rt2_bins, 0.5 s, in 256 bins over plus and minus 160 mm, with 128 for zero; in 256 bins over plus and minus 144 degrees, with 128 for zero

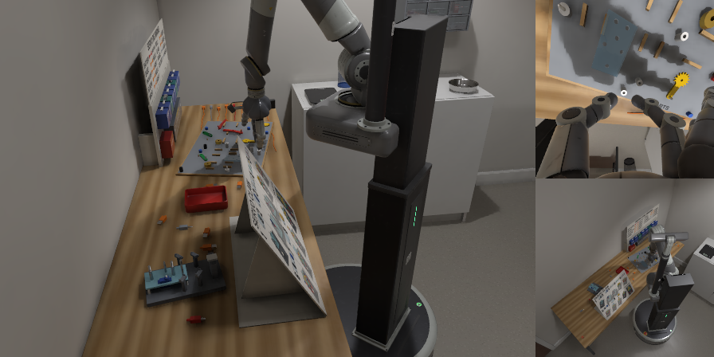R 421 49 929, 5 -4 -100, 74 -67 6, 23, tips 0 -24 176, 30 125 157, 0 22 178, -30 125 157. Base. Camera -486 1220 1611, 52 -70 -50, -81 -58 -4

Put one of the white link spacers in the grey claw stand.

0 128 127 127 128 128 129 217 128 128 128 128 128 128 128 128 128 128 128 128 128 128 128
